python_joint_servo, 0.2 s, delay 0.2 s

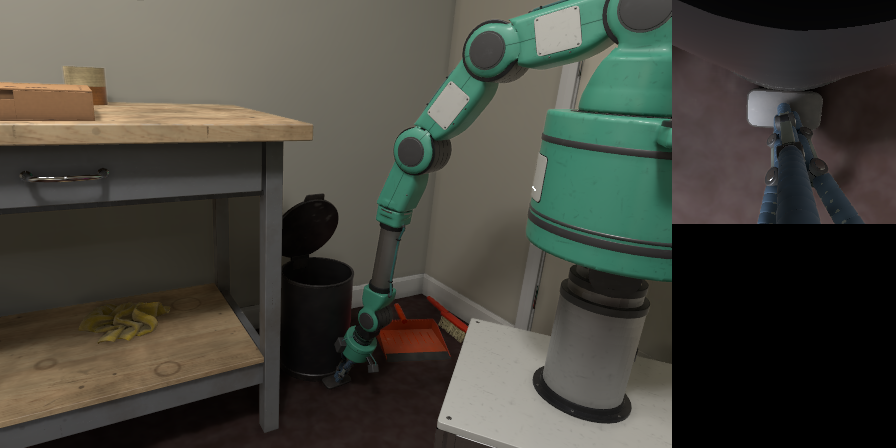R joints 16 105 31 38 1 -18 -31, 648 -185 29, 39 -12 -91, 19 -96 21, 2. Torso joints 53. Camera 178 1038 958, 37 -88 -30, -92 -40 5
arm.servo_j([0.287, 1.831, 0.545, 0.660, 0.023, -0.316, -0.549])
arm.gripper.move(0.002)
torso.move(0.053)

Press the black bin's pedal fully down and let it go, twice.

arm.servo_j([0.290, 1.784, 0.572, 0.698, -0.001, -0.335, -0.527])
arm.gripper.move(0.000)
